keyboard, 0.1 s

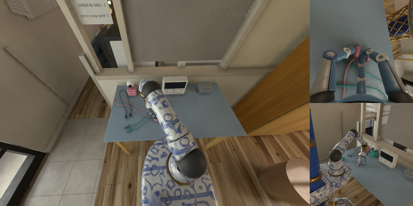R 16 761 434, 44 71 -55, -62 -21 -76, 13, tips 0 -27 147, 7 5 147, -7 5 147. Base. Camera 786, 0 80 60, 100 0 0

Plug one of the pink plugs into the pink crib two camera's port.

> f1 x1
